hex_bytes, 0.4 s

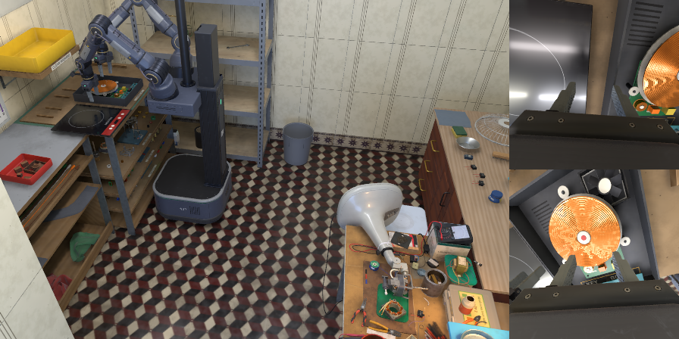R -894 1175 2432, -2 99 -11, 48 10 87, 60. L -921 1230 2240, 2 100 9, 18 -10 98, 60. Base. Camera 1316, 0 62 79, 100 -1 0

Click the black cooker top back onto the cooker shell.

57A42188A8AE7C863A75773B3C6805768809805741800800800
